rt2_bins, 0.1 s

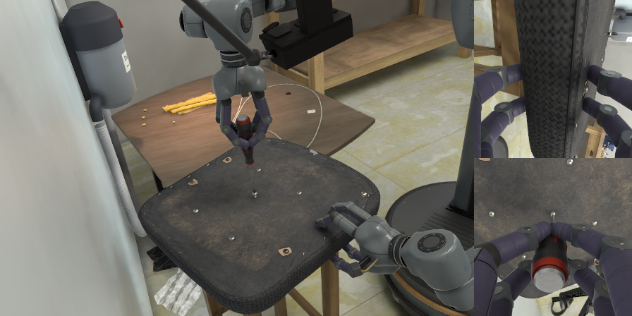R 678 -324 376, 0 0 -100, -85 52 0, 0, tips 23 -10 176, 22 8 174, -22 7 174, -22 -10 174. L 647 -111 167, -11 -90 -42, -5 -42 91, 63, tips 22 46 175, 22 -37 175, -22 -36 175, -22 45 175. Camera 1243 319 873, -53 -65 -54, -71 69 -14

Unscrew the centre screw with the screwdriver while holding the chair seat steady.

0 128 128 128 128 128 90 255 128 128 128 128 128 128 128 128 128 128 128 128 128 128 128 128 128 128 172 128 128 128 128 128 128 128 128 128 128 128 128
